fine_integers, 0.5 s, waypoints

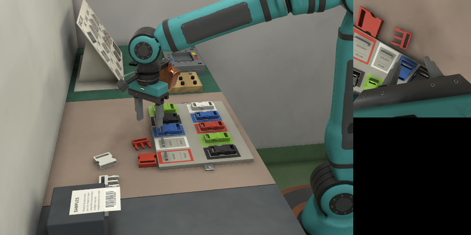R 601 -179 57, 0 0 -100, 65 -76 0, 62. Camera 756 857 614, -20 -86 -47, -97 23 -1
60082,-17948,5677,29432,10922,-94,6231

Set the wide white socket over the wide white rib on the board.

71623,-10490,5612,21900,22462,23,6230
